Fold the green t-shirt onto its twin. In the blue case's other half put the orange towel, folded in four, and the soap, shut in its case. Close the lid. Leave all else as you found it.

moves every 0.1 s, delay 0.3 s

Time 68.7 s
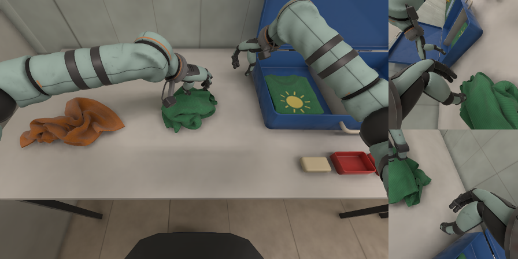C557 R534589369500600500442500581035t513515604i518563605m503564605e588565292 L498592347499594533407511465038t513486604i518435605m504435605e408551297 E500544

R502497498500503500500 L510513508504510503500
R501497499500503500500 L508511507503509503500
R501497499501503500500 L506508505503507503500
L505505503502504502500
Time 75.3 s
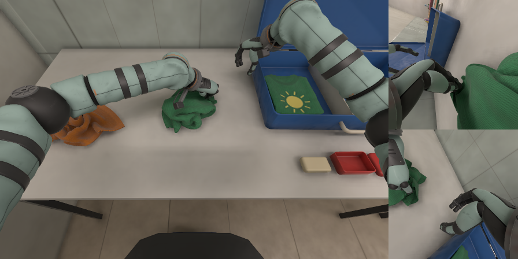C557 R535589369500600500449500586038t513514604i518564605m503565605e589565292 L506609358500591542400504491000t511460604i518464603m503461605e422561300 E500544

L500485490
L500485487498499499500t501503501i500495502m500497500
L499485483497497499500t501503500i501494502
L498486479495495498500t500503500m499497500
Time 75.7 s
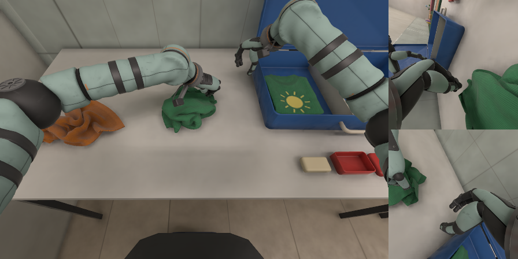C557 R535589369500600500449500586038t513514604i518564605m503565605e589565292 L506603354500591542400504491000t511460604i518464603m503461605e419557300 E500544

L497486477493493498500t500502500i501498501m499499500
L498487477492493498500t500501499i501499500e494488500
L498489479492493497500t500500499
L498491483493495498500
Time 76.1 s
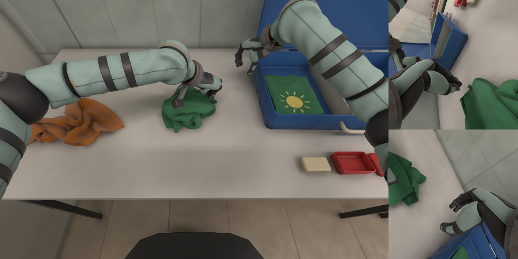C557 R535589369500600500449500586038t513514604i518564605m503565605e589565292 L506597346499593536402505483000t511463604i519459605m503458605e416553300 E500544

L499493488496497499500t500497499i500501500m500501500
L499496493498498499500
hold
Lt500499500
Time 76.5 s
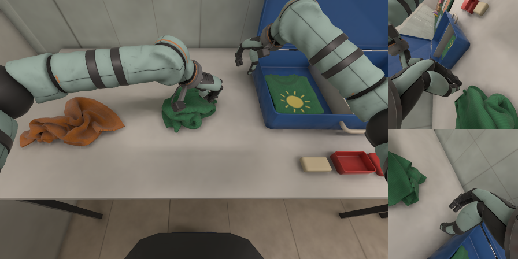C557 R535588369500600500449500586038t513514604i518564605m503565605e589565292 L505593338500596527403507475000t511462603i520458605m502457606e413549299 E500544

L500499499
hold
Lt500499500
Li499500500
hold
Lt501500500
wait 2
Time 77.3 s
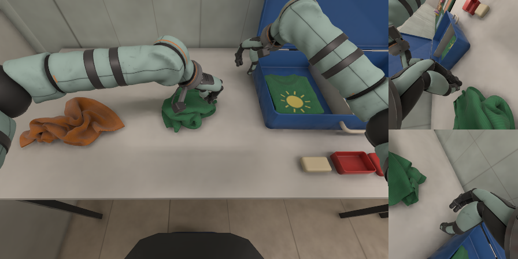C557 R535588369500600500449500586038t513514604i518564605m503565605e589565292 L505593338500597526404507474000t511463604i520458605m502458606e413549299 E500544

Li500501500
Lt500499500
hold
hold
Lt500501500i501500500
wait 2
Lt500499500i499501500
hold
Lm501501500
Lt500500499
Lt500501500
hold
Lt500498500i500501500m500501499
hold
Lt500498499
Lt500500499i499500500
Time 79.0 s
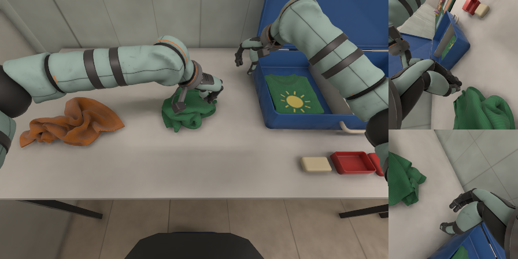C557 R535588369500600500449500586038t513514604i518564605m503565605e589565292 L505593338500597526404507474000t511463604i519458605m503458606e413549299 E500544

hold
Lt500499500i500501500
Lt500497499i500503499m500502499
R499499498500501501500t500505500i500496500m500495500 L498498499500499500500t500498500i500501500m500500499
R497502498499503503500 L496497498500498500500t500508501i501493501m500492501
R495504499498505505500i500496500m500495500 L493496497499497499500t500520501i500481501m500480502
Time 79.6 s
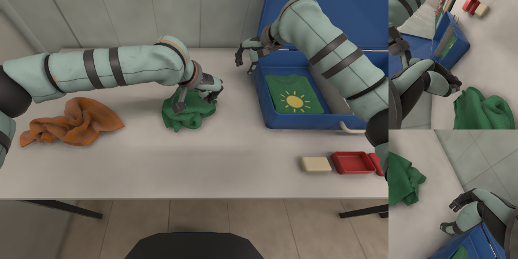C557 R535588369500600500449500586038t513514604i518564605m503565605e589565292 L505593338500597526404507474000t511463603i519458605m503458606e413549299 E500544

R493506499498506507500t500504500i500496500m500496500 L490496497499496499500t501521501i500476500m500479500
R492508499497507509500t500502500i500498500m500499500 L488495497499495499500t500519500i500482500m501485499
R491509500497508510500t499500500i500499500m500499500 L488495496499494498500t500511499i499489498m501492498
R490509499497509511500t500501500m500499500 L487495496499493498500i499496499
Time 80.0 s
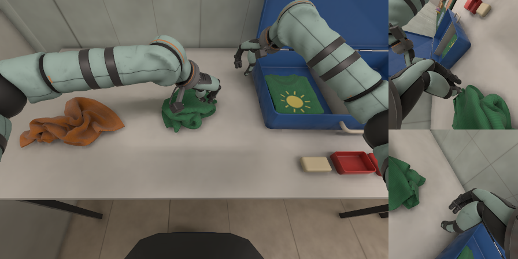C557 R532591368490599497456498590027t513520604i518559605m504559605e589567291 L502592337499597525405507469026t511479605i519441607m503440606e410548298 E500544

R489510499496510512500t500505499i500497499m500498499 L485494496499493499500t501502500m500498500
R489511499496510512500t500501500i500500501m500499500 L485494496498493499500
R489512499497510512500t500504500i500497500m500499500 L484494496498492498500t502500501i499500500
R489512499497511513500t500499500i500501500m500501500 L484494496499492498500
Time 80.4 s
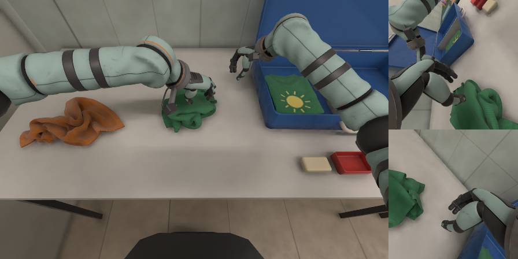C557 R527596369473596494470498595023t513522604i518558605m504558605e588572290 L496590336499597523409509459040t511487604i519434605m503435605e405547296 E500544

R489512498496511513500t500499500i500499500m500500501 L485494496499493499500
R489512498496510512500i500501500 L485494496498493499500
R489511499497509511500 L485494496498493499500
R490510499497509511500 L487495496499493499500
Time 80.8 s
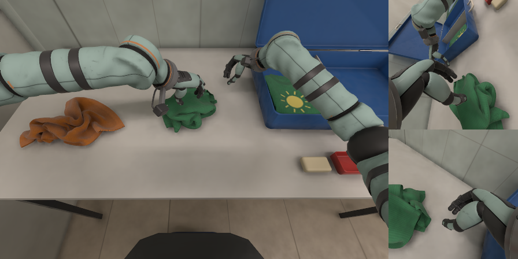C557 R523601369456589494485499599023t513522604i518557605m504558605e587578288 L490588334499598521414510449040t513487605i518435605m503435605e399545293 E500544

R491510498497508510500m500500499 L488495497499494498500
R492508498497507509500 L489495497499495499500
R493506499498506507500 L492495497499496499500
R495504499499505505500 L494496498499497499500
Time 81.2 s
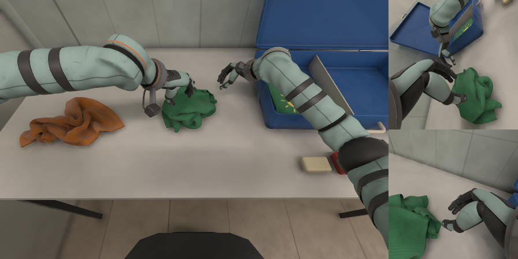C557 R518607369441581497498503600024t513521604i518558605m504558606e585585285 L484587333500598519421511440040t513487605i518435605m503435605e394544290 E500544

R497503499499503504500 L495498498499498500500
R498501499 L497498498
L499498499500499500500
hold
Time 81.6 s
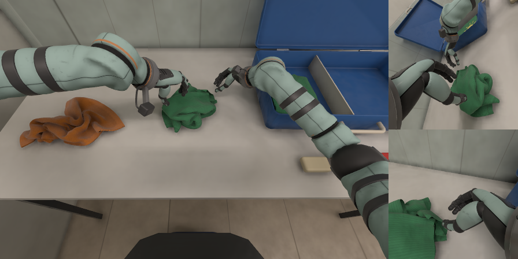C557 R515609369434575499505506600024t513521604i518558605m504558605e583588284 L481586333500599517424511436040t513487605i518435605m503435605e392543288 E500544

hold
R500498499500501500500
hold
R499500499
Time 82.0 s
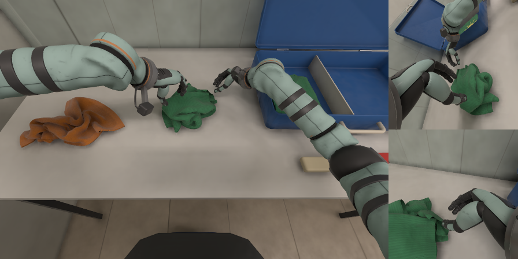C557 R515609369433575499505506600024t513521604i518558605m504558605e583588284 L480586333500599517424511436040t513487605i518435605m503435605e392543288 E500544

R496503500
R494506501
R493508501
R492508500
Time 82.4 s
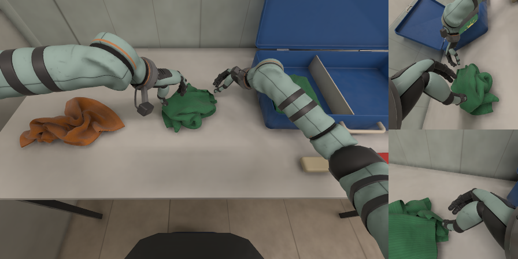C557 R514610369433575499506506600024t513521604i518558605m504558605e582589284 L480586333500599517424511436040t513487605i518435605m503435605e392543288 E500544

R493508499
R493507499
R492506499
R493505499
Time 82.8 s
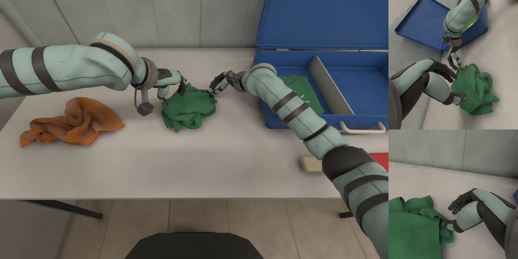C557 R511615370433575499506506600024t513521604i518558605m504558605e579590284 L480586333500599517424511436040t513487605i518435605m503435605e392543288 E500544

R495504498
R497502498
R499500499
hold
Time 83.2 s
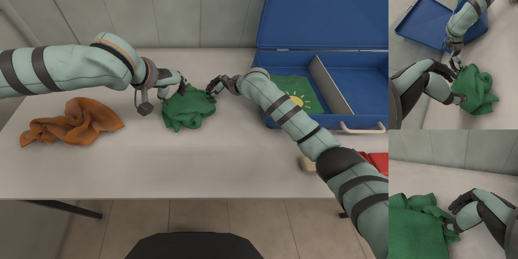C557 R508618369433575499506506600024t513521604i518558605m504558605e577592284 L480586333500599517424511436040t513487605i518435605m503435605e392543288 E500544

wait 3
Rt500504500i500496500m500496500
hold
Ri500496500m500496500
Rt500503500i500495500m500496500
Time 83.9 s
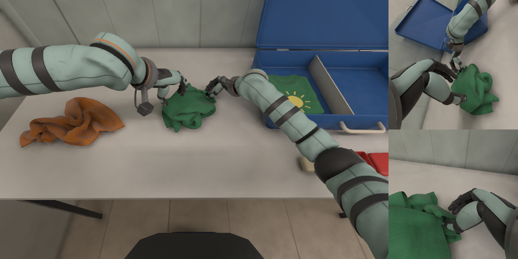C557 R508618370433575500506506600023t513522604i518557605m504557605e576592284 L480586333500599517424511436040t513487605i518435605m503435605e392543288 E500544

Rt500503500m500496500
Ri500495500m500496500
Rt500503500i500495500m500496500
Rt500503500i500495500m500496500
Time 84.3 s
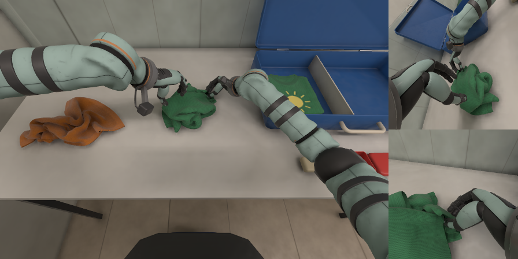C557 R508618370433575500506506600012t513527604i518551605m504551605e576592284 L480586333500599517424511436040t513487605i518435605m503435605e392543288 E500544

Rt500503500i500495500m500496500
Rt500503500i500495500m500495500
Rt499503500i500495499m500495500
Rt499503500i500494499m500495500
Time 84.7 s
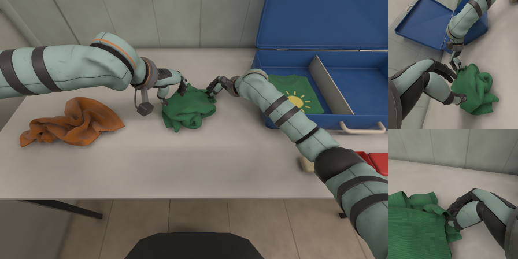C557 R508618370433575500506506600004t513530604i518546606m504547605e576592284 L480586333500599517424511436040t513487605i518435605m503435605e392543288 E500544

Rt500504500i500495499m500495500
Rm500495500
Rt500505500m500496500
Ri500498499m500498499
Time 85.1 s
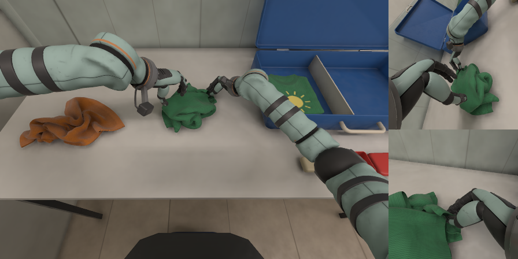C557 R508618370433575500506506600000t513531605i518542605m504542605e576592284 L480586333500599517424511436040t513487605i518435605m503435605e392543288 E500544

Rt501513495i499491496m500496497
Rt503525489i497483492m501491495
Rt504534482i496478488m501488493
Rt505533483
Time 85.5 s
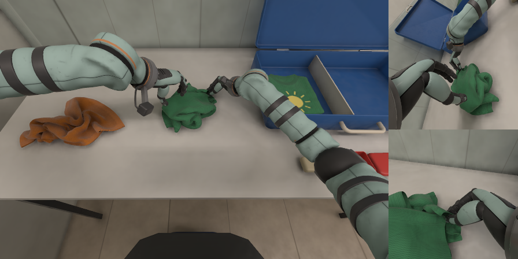C557 R508618370433575500506506600000t512531606i518541605m503540606e576592284 L480586333500599517424511436040t513487605i518435605m503435605e392543288 E500544

hold
Rm501490494
hold
hold
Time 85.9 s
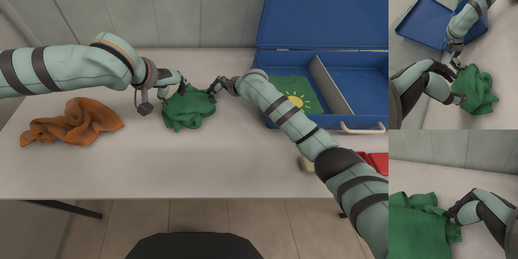C557 R508618370433575500506506600000t511534604i518538604m504538605e576592284 L480586333500599517424511436040t513487605i518435605m503435605e392543288 E500544

R501496500
R503493501
R504491502
R504490502
R505489502
R506487502
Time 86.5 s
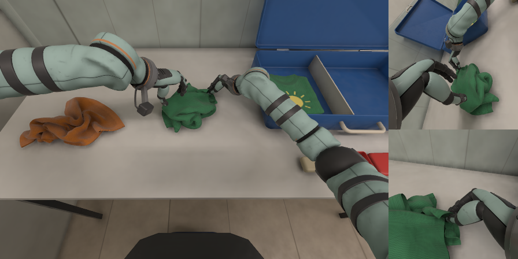C557 R509616371433574500506506600000t511534604i518538604m503538605e577591285 L480586333500599517424511436040t513487605i518435605m503435605e392543288 E500544

R506486501
R506485501
R506483500501499498500
R507480498501498496500
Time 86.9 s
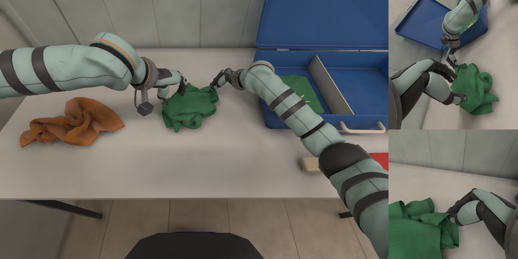C557 R511612372433575500506506600000t511534604i518539604m503538605e578588286 L480586333500599517424511436040t513487605i518435605m503435605e392543288 E500544

R508477497501498494500
R508475497502497492500
R508475497502497491500
R506476497502497491500
